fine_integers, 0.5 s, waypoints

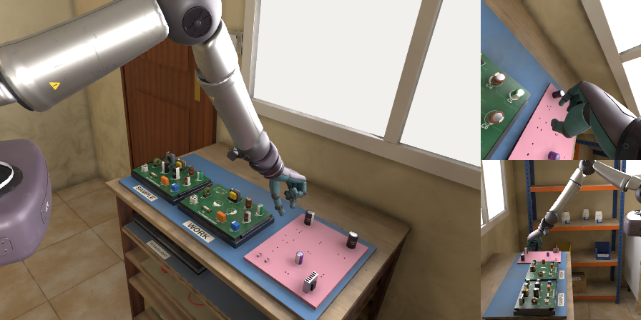R 688 50 905, 9 -27 -96, 94 33 0, 19, tips 15 23 124, 15 71 125, 6 43 74, -10 40 66, -21 39 60. Camera 215 -527 1407, 43 78 -45, 89 -46 6
68769,4992,90506,16700,23664,-2461,1864,1539,2332,12408,1509,7085,12502,640,4306,7384,-1038,4005,6612,-2094,3890,5955

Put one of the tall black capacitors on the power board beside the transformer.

81887,-6600,89057,15369,21922,-4142,2244,1531,2051,12422,1465,7255,12516,626,4365,7387,-1063,4012,6629,-2135,3897,5990
